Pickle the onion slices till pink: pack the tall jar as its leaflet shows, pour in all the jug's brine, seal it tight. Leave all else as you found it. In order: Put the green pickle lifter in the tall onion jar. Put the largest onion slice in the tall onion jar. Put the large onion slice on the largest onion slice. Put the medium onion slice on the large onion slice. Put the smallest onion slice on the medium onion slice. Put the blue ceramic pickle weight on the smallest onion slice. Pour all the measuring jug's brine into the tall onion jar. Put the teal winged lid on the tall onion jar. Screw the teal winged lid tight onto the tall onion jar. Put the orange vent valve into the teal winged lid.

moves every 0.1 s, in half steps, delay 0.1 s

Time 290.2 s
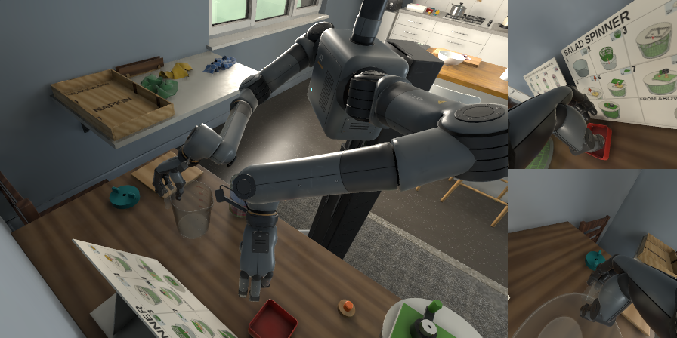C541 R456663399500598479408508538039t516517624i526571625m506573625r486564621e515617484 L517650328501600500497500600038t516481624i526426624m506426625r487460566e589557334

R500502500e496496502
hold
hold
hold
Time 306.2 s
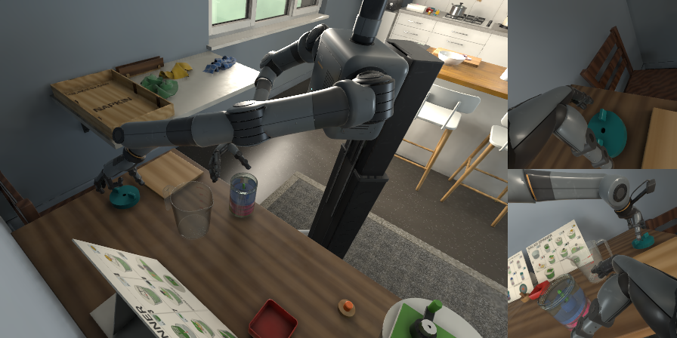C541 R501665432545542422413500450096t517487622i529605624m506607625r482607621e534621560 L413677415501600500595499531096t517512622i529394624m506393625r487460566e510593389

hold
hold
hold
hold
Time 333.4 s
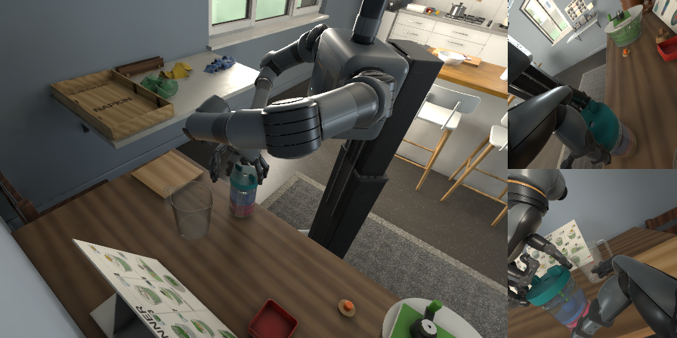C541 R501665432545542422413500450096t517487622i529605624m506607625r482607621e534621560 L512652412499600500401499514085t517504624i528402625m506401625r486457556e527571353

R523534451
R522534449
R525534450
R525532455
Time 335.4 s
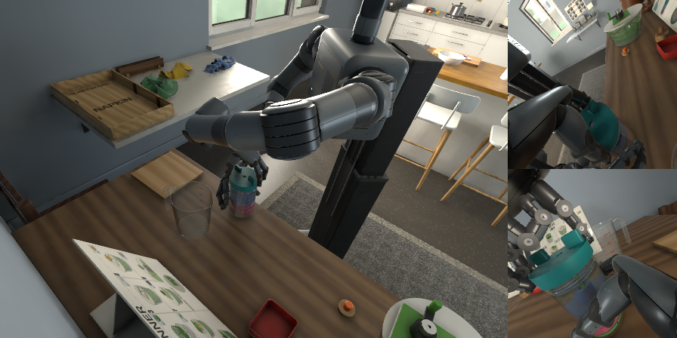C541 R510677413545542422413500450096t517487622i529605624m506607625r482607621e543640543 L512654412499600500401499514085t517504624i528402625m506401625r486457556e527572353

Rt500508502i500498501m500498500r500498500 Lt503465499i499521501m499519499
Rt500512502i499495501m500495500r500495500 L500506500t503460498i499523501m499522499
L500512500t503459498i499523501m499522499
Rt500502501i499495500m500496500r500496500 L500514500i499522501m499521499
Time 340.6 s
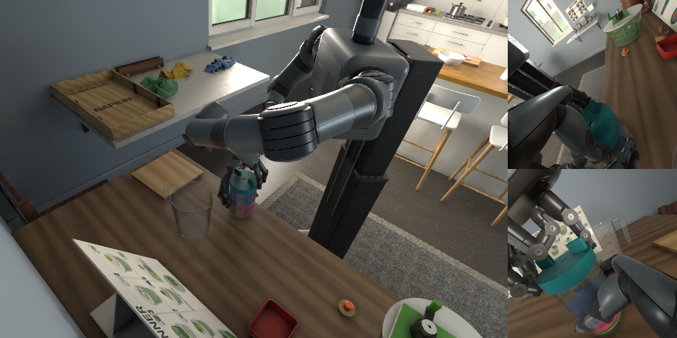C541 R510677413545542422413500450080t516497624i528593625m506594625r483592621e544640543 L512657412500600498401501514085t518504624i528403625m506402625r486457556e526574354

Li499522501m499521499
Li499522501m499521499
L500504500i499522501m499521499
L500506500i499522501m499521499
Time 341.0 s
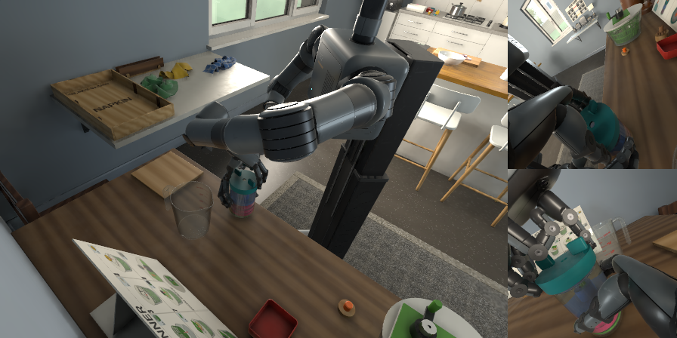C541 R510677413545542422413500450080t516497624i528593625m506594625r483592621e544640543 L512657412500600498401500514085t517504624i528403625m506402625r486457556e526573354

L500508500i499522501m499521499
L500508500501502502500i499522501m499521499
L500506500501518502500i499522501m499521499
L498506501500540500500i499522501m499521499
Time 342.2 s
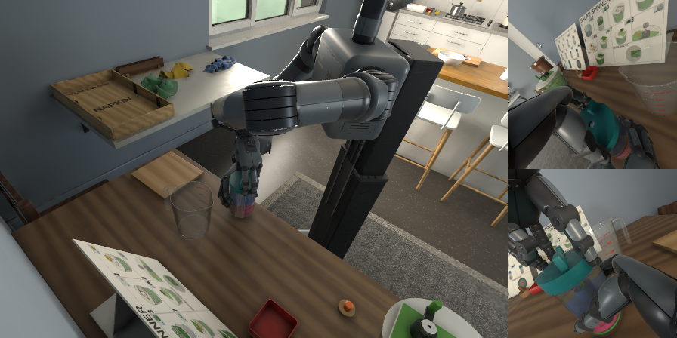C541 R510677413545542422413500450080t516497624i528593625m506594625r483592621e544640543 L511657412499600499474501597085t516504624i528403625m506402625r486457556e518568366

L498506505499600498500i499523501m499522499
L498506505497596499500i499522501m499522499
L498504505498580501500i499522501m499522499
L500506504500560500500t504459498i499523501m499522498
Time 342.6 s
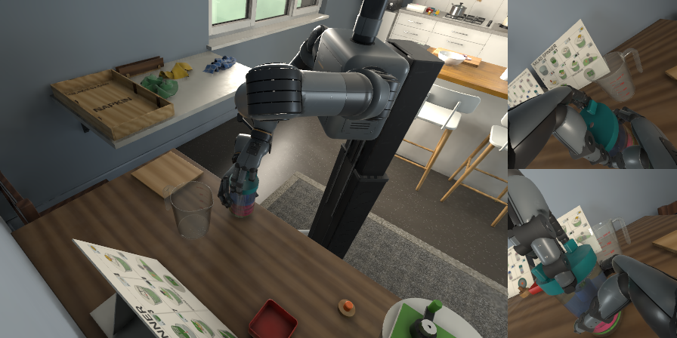C541 R510677413545543422413500450080t516497624i528593625m506594625r483592621e544640543 L511657413500600499545501589085t515504624i528403625m506402625r486457556e519561366

L499506503500534500500t505459498i499523501m499522498
Li499523501m499522498
Li499523501m499522498
Li499523501m499522499
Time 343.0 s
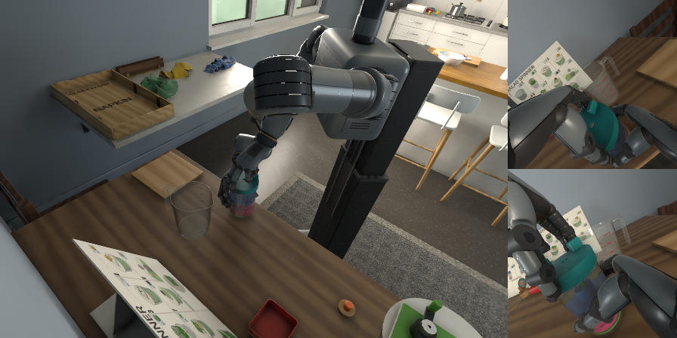C541 R510677413545543422413500450080t516497624i528593625m506594625r483592621e544640543 L512657413500600499568501574085t515504624i528403625m506402625r486457556e521558364

L500502500500500500500t505459498i499523501m499522499
Li499523502m499522499
Li499523501m499522498
Lt505459498i499523501m498522498
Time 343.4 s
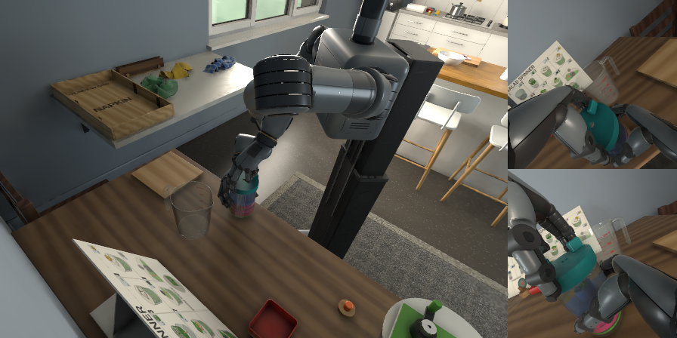C541 R510677413545542422413500450080t516497624i528593625m506594625r483592621e544640543 L512657413500600499568501574085t515504624i528403625m506402625r486457556e521558363

L500502500i499523501m498522499
Li499523501m498522499
Li499523501m498522499
Li499523501m498522498
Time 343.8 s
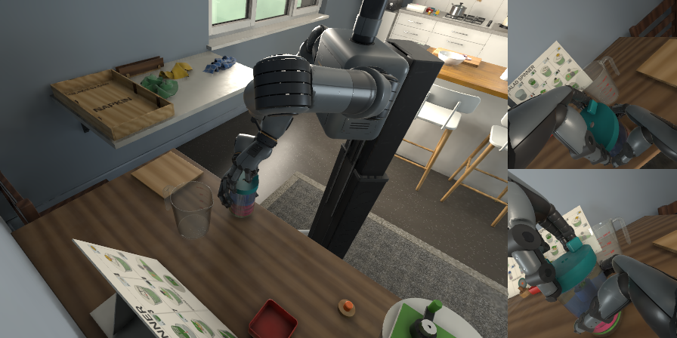C541 R510677413545542422413500450080t516497624i528593625m506594625r483592621e544640543 L512657413500600499568501573085t516504624i528403625m506402625r486457556e521558363

Lt505459498i499523501m498522498
Lt502479501i500511501m499511500
Lt499500500i500500501m500500501
Lt500501500i500499500m500499500
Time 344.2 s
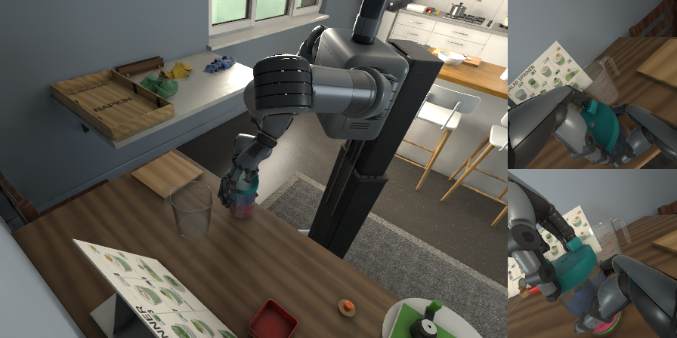C541 R510677413545542422413500450080t516497624i528593625m506594625r483592621e544640543 L512657413500600499568501573085t516504624i528403625m506402625r486457556e521558363

Lt500501500i500499500m500499500
Lt500501500i500499500m500499500
L500504500t500502500i500498500m500498500
Lt501506499i501494499m500494500r500501504
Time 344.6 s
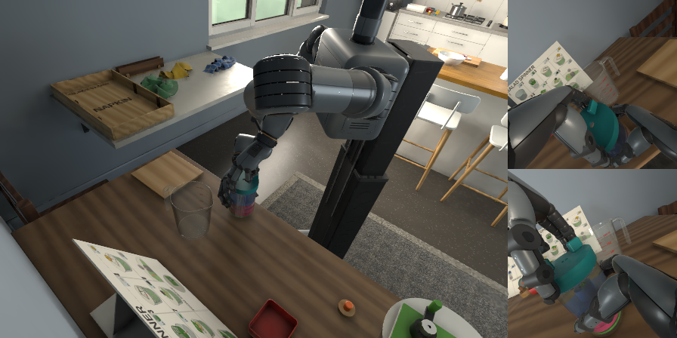C541 R510677413545542422413500450080t516497624i528593625m506594625r483592621e544640543 L512657413500600499568501574091t516507623i528400625m506399625r486457556e521558363

Lm500494500r500503506
Lr500502507
Lr500501505
L500492500500496500500r500500504
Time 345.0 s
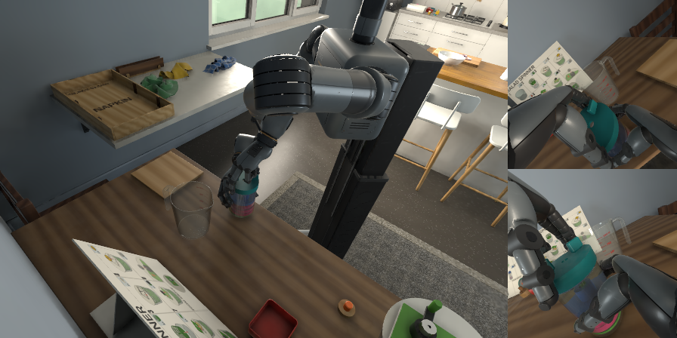C541 R510677413545542422413500450080t516497624i528593625m506594625r483592621e544640543 L512657413500600499568501574096t516512622i529395624m506393625r487460562e521558364

L499472503502490499500m500500499
L497462504502470499500
L498468501502442499500r500500501
L499482498502422499500
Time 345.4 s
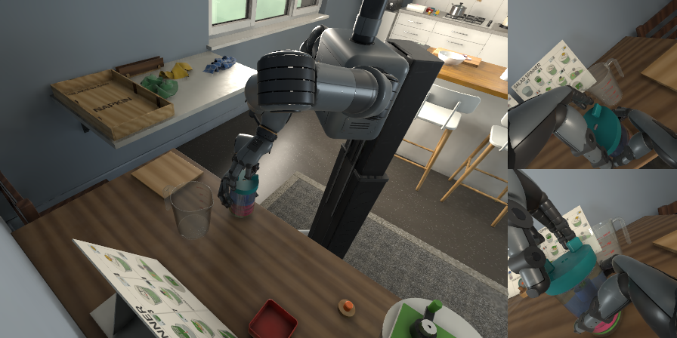C541 R510677413545542422413500450080t516497624i528593625m506594625r483592621e544640543 L511652413500600500559500580096t516513622i529396624m506393624r487460566e523555363

L499494498500410500500
L499502498500404500500
L500504500502404499500e497518499
L499504498502404499500
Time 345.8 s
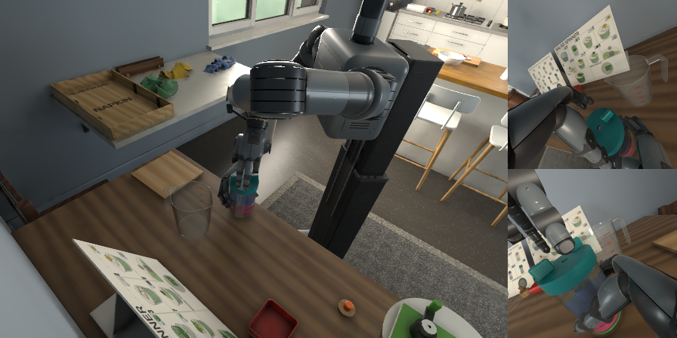C541 R510677413545542422413500450080t516497624i528593625m506594625r483592621e544640543 L511649413500600500498500600096t516513622i529396624m506393624r487460567e520561365

L499504498502404499500
L498504496502404499500
L499504498502404499500
L501504497500406500500
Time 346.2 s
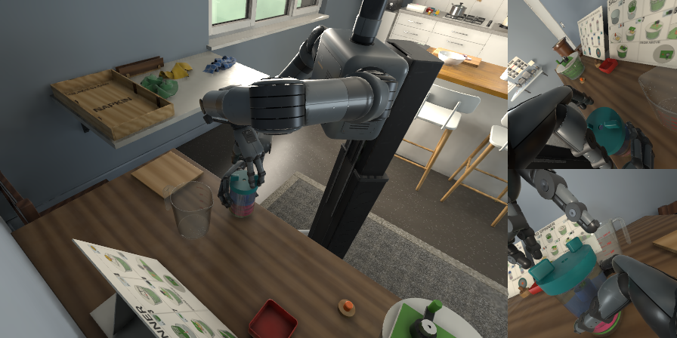C541 R510677413545542422413500450080t516497624i528593625m506594625r483592621e544641543 L511649413500600500432499574096t516513622i529396624m506393624r487460567e521566361

L501502497500406500500e537500456
L499502498502404499500
L499504498502404499500
L500504496502406499500
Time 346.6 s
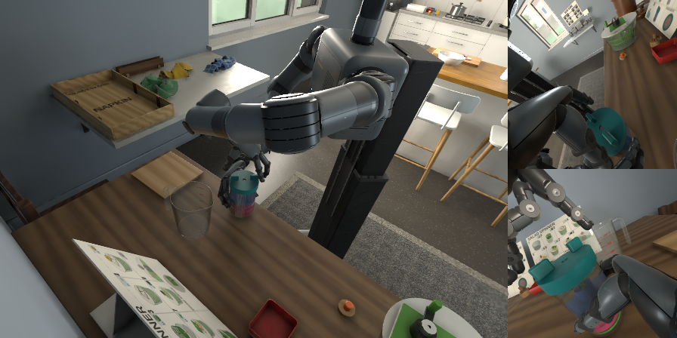C541 R510677413545542422413500450080t516497624i528593625m506594625r483592621e544641543 L512649413500600500401500510096t516512622i529396624m506393624r487460567e528569353

L500502496503408501500
L501502497503418501500e563482456
L500504500503432501500
L500504500500456500500
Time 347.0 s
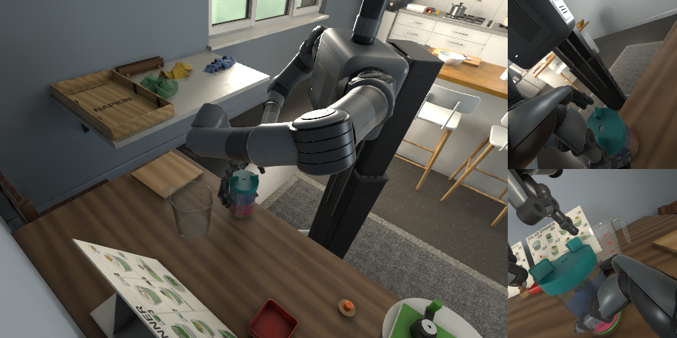C541 R510677413545543422413500450080t516497624i528593625m506594625r483592621e544640543 L512649412500600500416500445096t516512622i529396624m506393624r487460567e540569343

L500504500500482500500
hold
hold
L500502500
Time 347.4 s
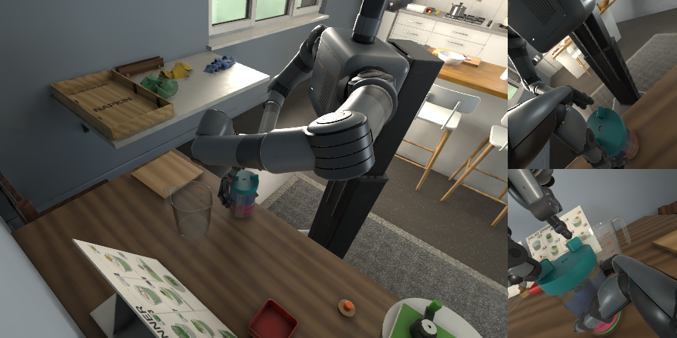C541 R510677413545542422413500450080t516497624i528593625m506594625r483592621e544640543 L512649412500600500429500430096t516512622i529396624m506393624r487460567e544568340

L501512497
L500530496
L500540496
L499538498
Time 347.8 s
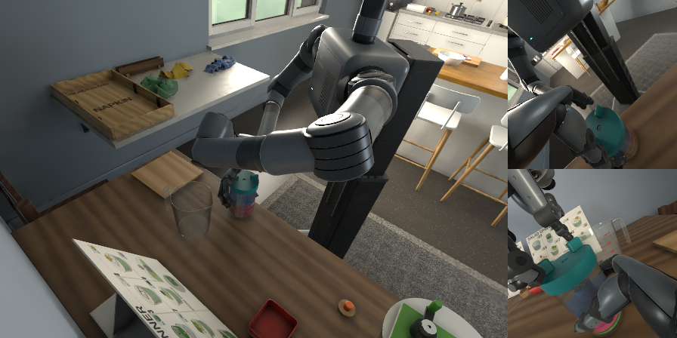C541 R510677413545542422413500450080t516497624i528593625m506594625r483592621e544640543 L512652412500600500429500430096t516512622i529396624m506393624r487460567e544570340

L500528500
hold
hold
L499502498
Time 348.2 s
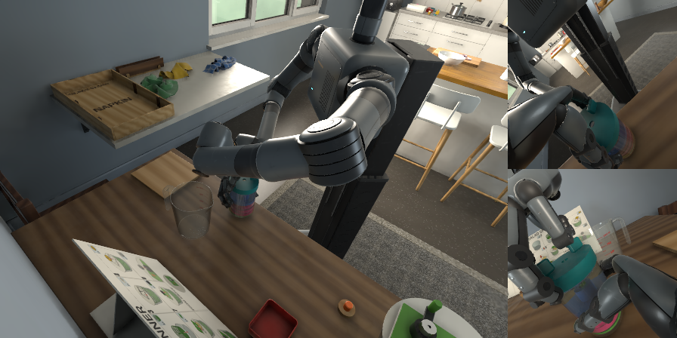C541 R510677413545542422413500450080t516497624i528593625m506594625r483592621e544640543 L512657412500600500428500430096t516512622i529396624m506393624r487460567e542572341

hold
hold
Lt500497501i500502501m500504500
Lt500495501i500505500m500506500
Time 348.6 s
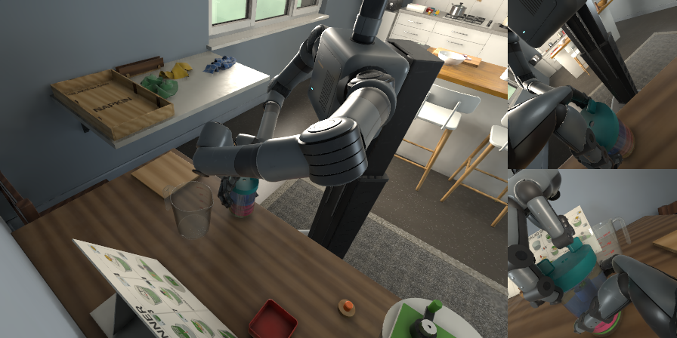C541 R510677413545542422413500450080t516497624i528593625m506594625r483592621e544640543 L512657412500600500428500430096t516512622i529396624m506393624r487460567e543572341

Lt500495501i500504500m500506500
Lt500496501i500502500m500506500
Lt500493500i500499500m500506500
Lt500494500m500500501
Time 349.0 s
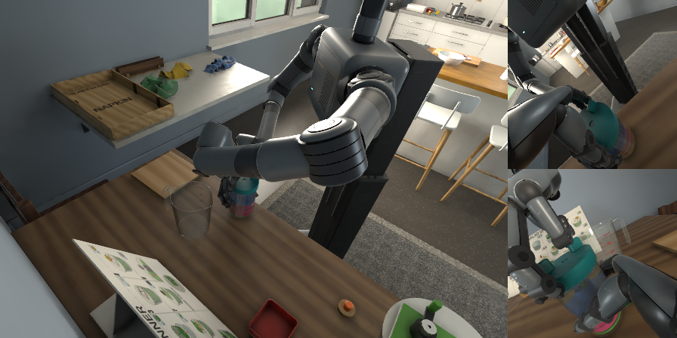C541 R510677413545542422413500450080t516497624i528593625m506594625r483592621e544640543 L512657412500600500428500430091t517507623i529399624m506399624r487460567e543572341

Lt500494501i500505501m500504501
Lt500479502i499514502m500514500r500500498
Lt501462501i498521503m500522499r500500497
L500502500t502457498i498522502m500524498r500500497
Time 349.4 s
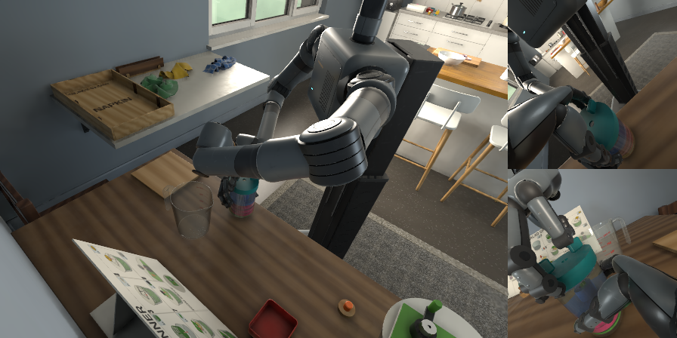C541 R510677413545542422413500450080t516497624i528593625m506594625r483592621e544640543 L512657412500600500428500430087t517504624i528401625m506400625r487460566e543572341

L500502500500502500500t502456497i498522501r500500497
L500502500500518500500m500524498r500500497
L500502500500540500500r500500497
L502502499500564500500r500500497
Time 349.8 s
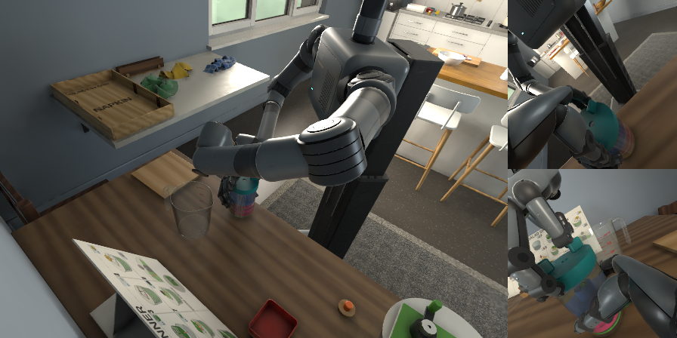C541 R510677413545542422413500450080t516497624i528593625m506594625r483592621e544640543 L512657412500600500425500434085t516503624i528402625m506401624r487460562e542572341

L502502499500582500500
L504502500500592500500t504456497r500499497
L504502500498594501500
L505502497498594501500
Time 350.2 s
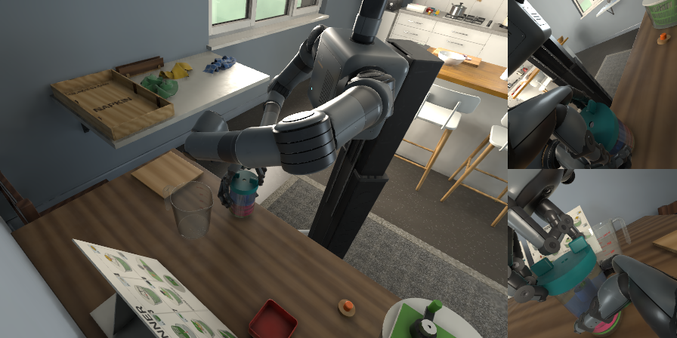C541 R510677413545542422413500450080t516497624i528593625m506594625r483592621e544640543 L512657412500600501401500484085t515504624i528403625m506402624r487459559e531574349

L505502496497594499500m500522499r500499499
R498504501 L503502496497596499500
L503502496498596501500
L504502494498594501500
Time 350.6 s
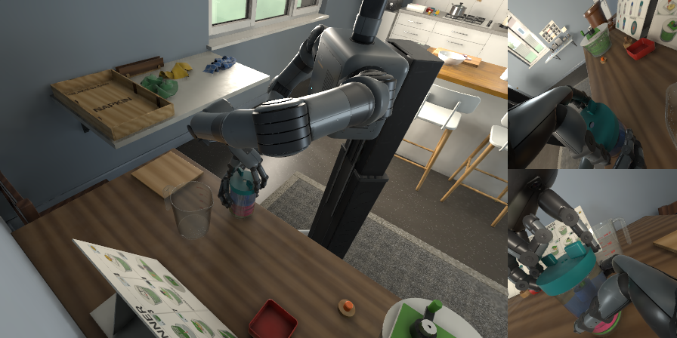C541 R511677413545542422413500450080t516497624i528593625m506594625r483592621e544640543 L512657411500600501414499552085t516504624i528403625m506402625r487458557e523573358

L504502494497596499500
L500502496497598499500
L499502494497598499500
L499502494498596501500
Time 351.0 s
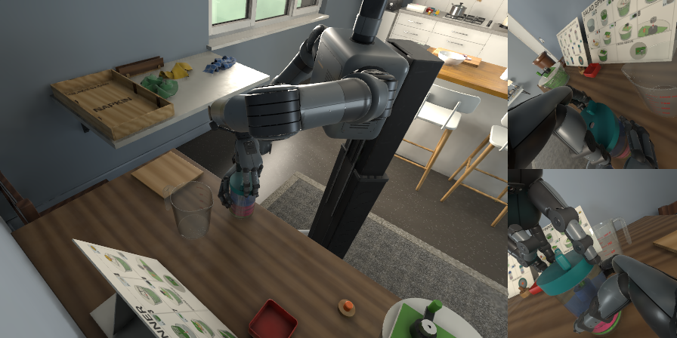C541 R511677413545542422413500450080t517497625i528593625m506594625r483592621e544640543 L512657411500600501469499595085t516505624i528404625m506403625r487458557e519569363

L499502494498598501500t504454498i499519502r500499500
L497500495496600502500
L496502495496596502500
Ri498473498 L496502497496576502500
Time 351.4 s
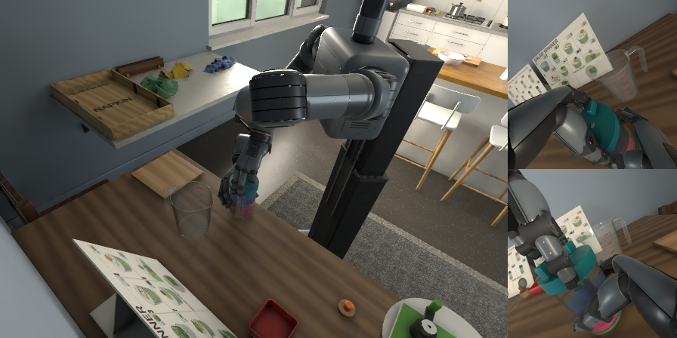C541 R511677413545542422413500450080t517498625i528593625m506594625r483592621e544640543 L511657411501600501541499591085t517505624i528404625m506403625r486457557e521562362

L497500499498554501500
L496500497498528501500
hold
Rt500540499m500485499 L496500497499502503500
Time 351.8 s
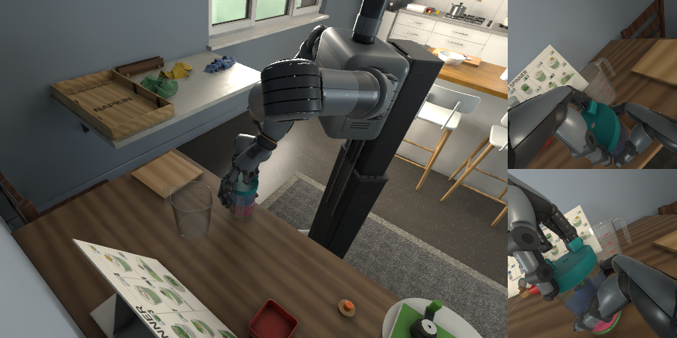C541 R510677413545543422413500450080t517498625i528594625m506595625r483592621e544640543 L511657411501600500575499566085t518505624i528404625m506403625r486457557e525557359

hold
hold
L500502500500500500500
hold
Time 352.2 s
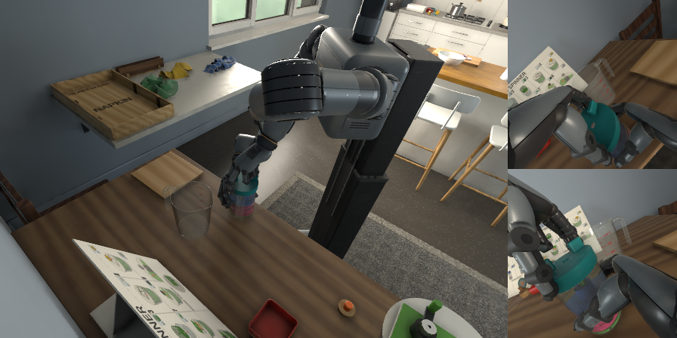C541 R510677413545543422413500450079t517498625i528594625m506595625r483593621e544640543 L511657411501600500576499565085t518505624i528404625m506403625r486457557e525557359

Lt501454497i499518501
hold
Rt499540499i498473499 L500502500
hold
